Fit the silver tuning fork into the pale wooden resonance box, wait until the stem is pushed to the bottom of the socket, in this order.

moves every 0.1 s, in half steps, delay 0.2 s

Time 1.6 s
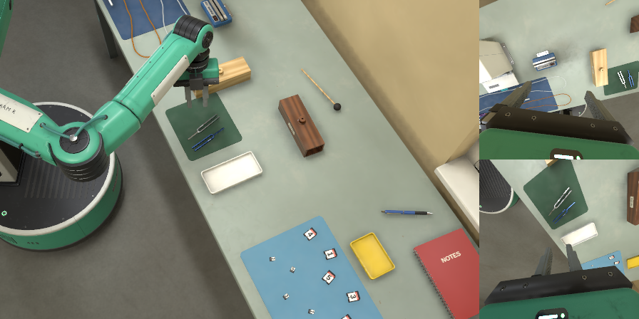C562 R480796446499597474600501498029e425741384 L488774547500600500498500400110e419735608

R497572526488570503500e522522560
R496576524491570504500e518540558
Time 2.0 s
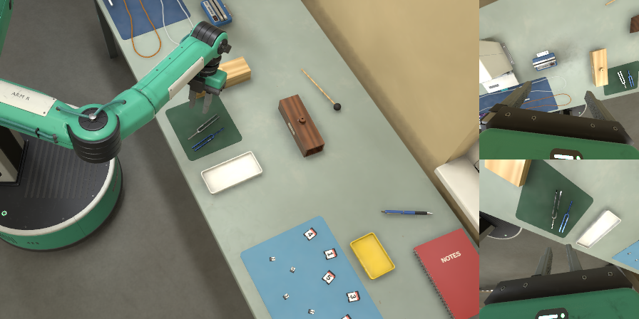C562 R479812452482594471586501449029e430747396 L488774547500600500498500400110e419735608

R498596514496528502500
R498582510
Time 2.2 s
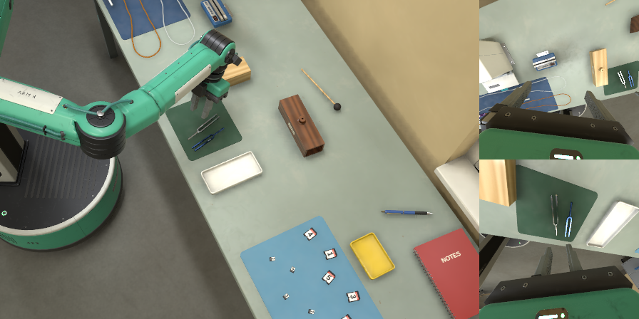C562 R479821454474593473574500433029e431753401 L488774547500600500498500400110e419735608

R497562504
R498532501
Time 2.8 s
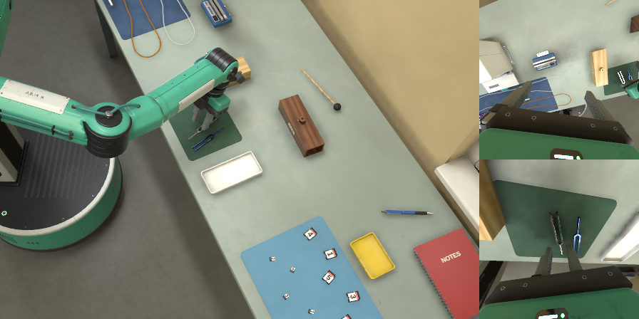C562 R479835456473593473571500430029e430760405 L488774547500600500498500400110e419735608

hold
R497502499
R497506499
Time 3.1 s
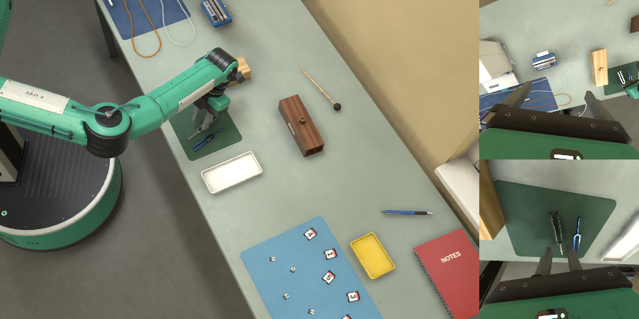C562 R479835455473593473570500429029e430760405 L488774547500600500498500400110e419735608

R499508498
R499510498
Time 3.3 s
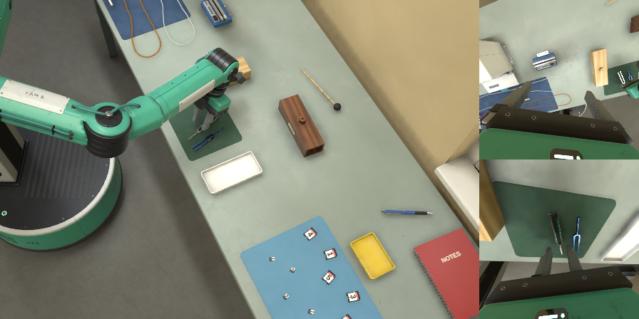C562 R479836456473593474570500429029e430761405 L488774547500600500498500400110e419735608

R499510498
R499510498502502499500
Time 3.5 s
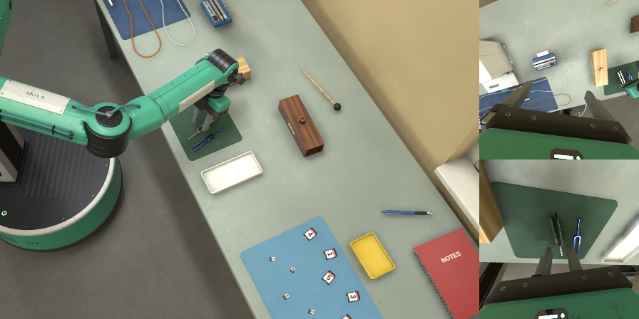C562 R479837455473593473570500429029e430761405 L488774547500600500498500400110e419735608

R499510498
R496510497
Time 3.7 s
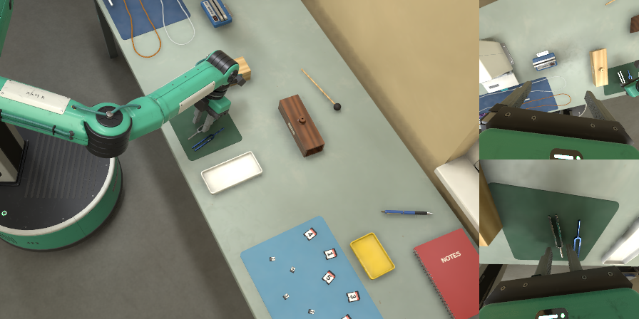C562 R480838455473593474570500429029e430762405 L488774547500600500498500400110e419735608

R497510499
R497508499
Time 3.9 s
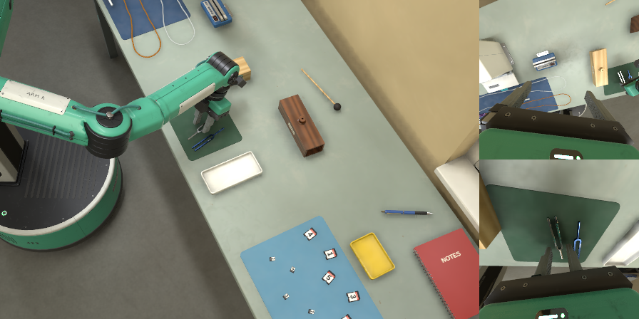C562 R480839455473593474570500428029e430763405 L488774547500600500498500400110e419735608

R497508499
R497506499
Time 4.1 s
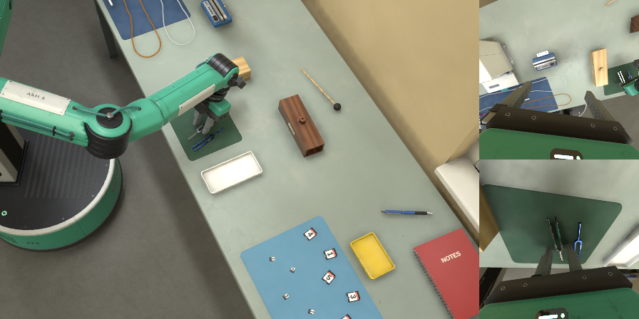C562 R480841455473593474570501428029e430763406 L488774547500600500498500400110e419735608

R497498499
hold
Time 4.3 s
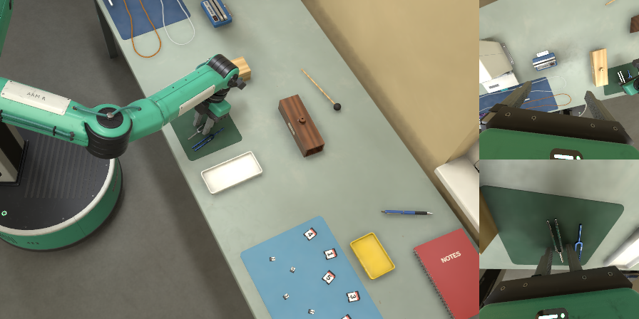C562 R480841455473593474570500428029e430763406 L488774547500600500498500400110e419735608

hold
hold
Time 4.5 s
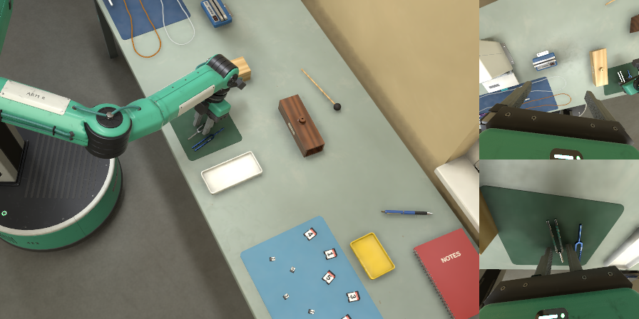C562 R479841455473593474570500428029e430763406 L488774547500600500498500400110e419735608

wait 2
R497498499500500500471
hold
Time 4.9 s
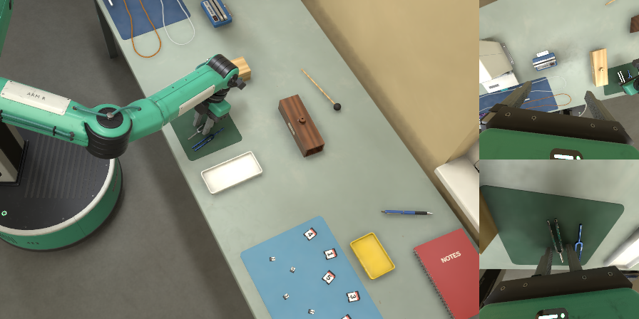C562 R479841455473593474570500428029e430763406 L488774547500600500498500400110e419735608

hold
hold
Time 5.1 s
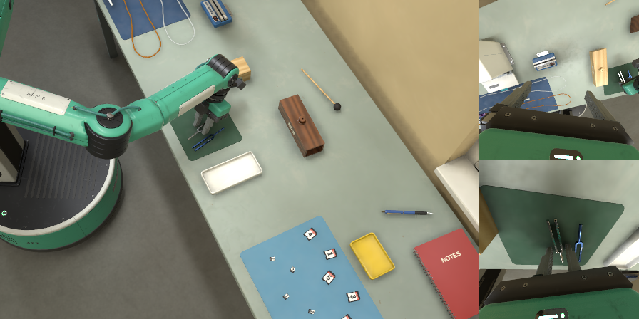C562 R479841455473593474570500428014e430763406 L488774547500600500498500400110e419735608

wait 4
R497496499
hold
hold
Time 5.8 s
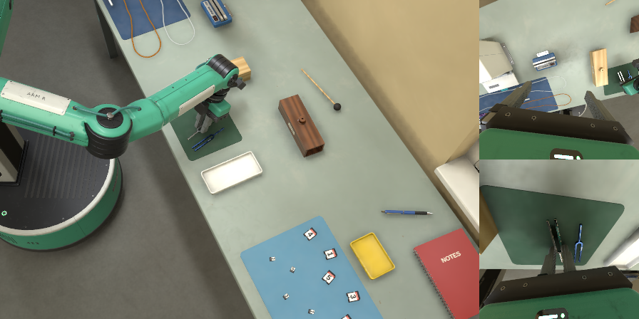C562 R479841455473593474570500428014e430763406 L488774547500600500498500400110e419735608

R496498497
hold
R497496499
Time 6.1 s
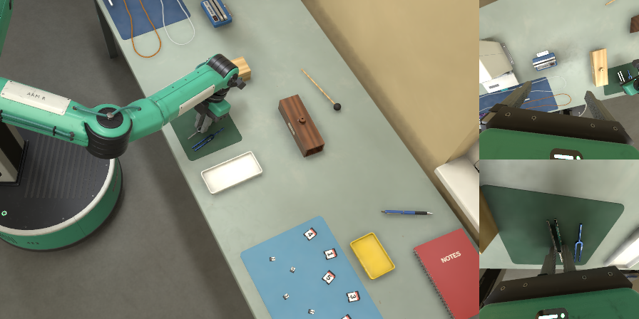C562 R479841455473593474570500428014e430763406 L488774547500600500498500400110e419735608

R498484501
R500466504
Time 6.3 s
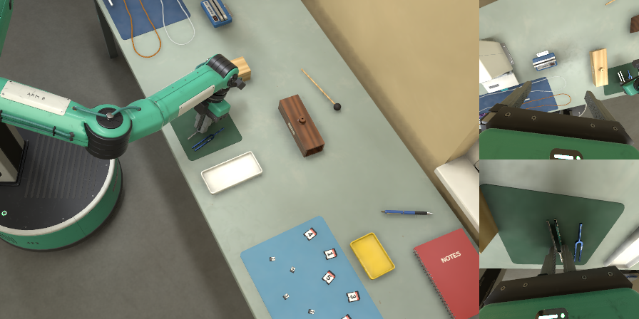C562 R479841455473593474570500428014e430763405 L488774547500600500498500400110e419735608

R502442514507494492500
R504424527518486483500
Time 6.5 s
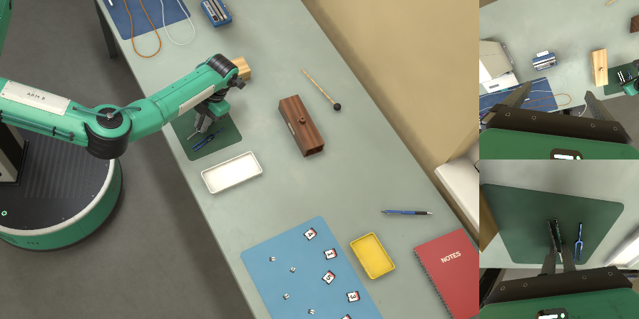C562 R479839455473593474570500428014e430762405 L488774547500600500498500400110e419735608

R505416538532476474500
R503422545539468470500
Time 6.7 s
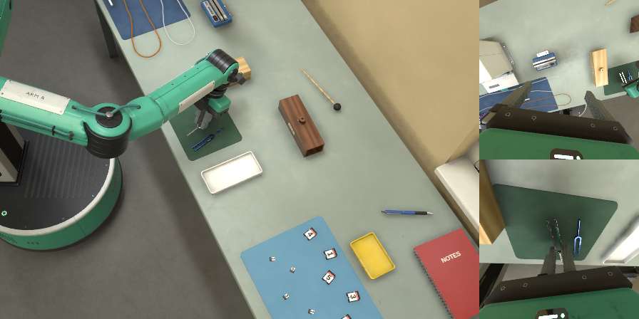C562 R480833457477595477572500431014e430757401 L488774547500600500498500400110e419735608

R506428550545464468500
R509434556548462471500
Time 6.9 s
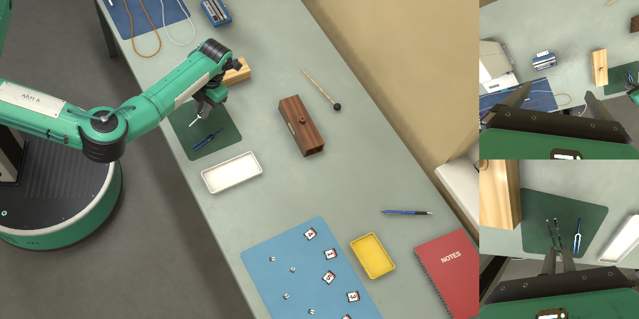C562 R480824462489598487578501438014e428754394 L488774547500600500498500400110e419735608

R509444557552462473500
R512450558555462476500
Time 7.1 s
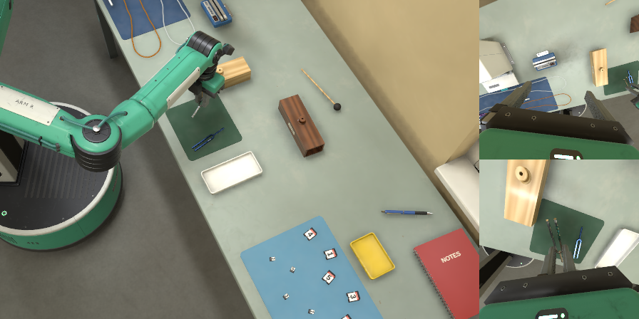C562 R481817467501600502586500449014e426753388 L488774547500600500498500400110e419735608

R517458559557462480500
R519466555557462484500
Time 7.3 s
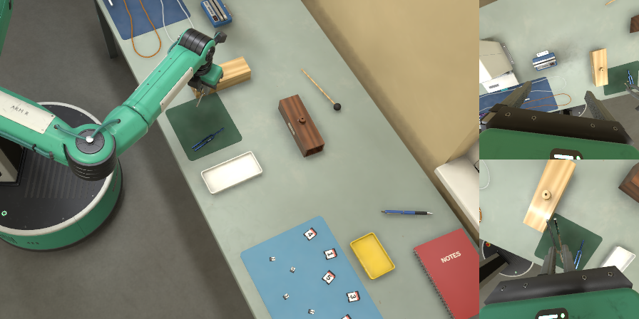C562 R483811474508597521592500462014e424755384 L488774547500600500498500400110e419735608

R520474552558462488500
R523482549560462491500
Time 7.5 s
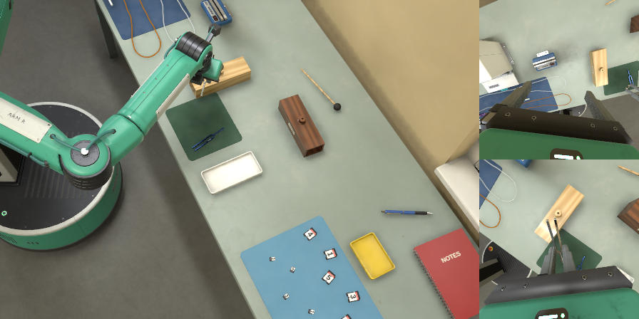C562 R484807479510591541597500475014e422760382 L488774547500600500498500400110e419735608

R525492543560462496500
R526500536560462500500
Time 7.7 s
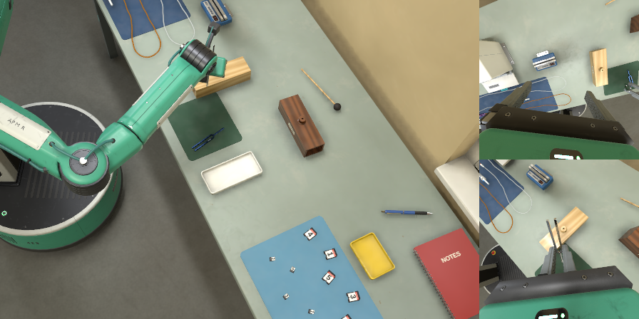C562 R487805485506580560599500489014e421767382 L488774547500600500498500400110e419735608

R525508530557462504500
R524516526552466507500
